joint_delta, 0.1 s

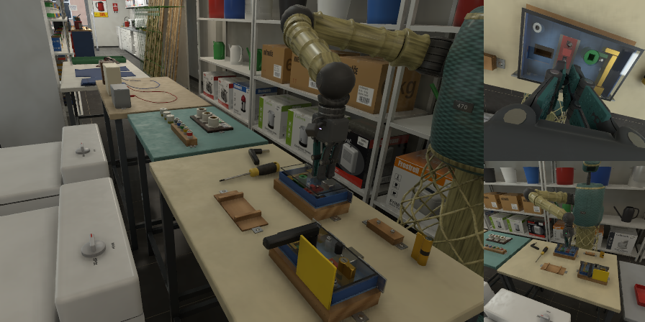R joints 104 29 71 106 99 75 73, 696 -1 89, 1 0 -100, 2 -100 0, 8. Torso joints 637. Camera 1216 625 452, -38 -83 -40, -91 41 2

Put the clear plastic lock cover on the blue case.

R500500499500499499500492
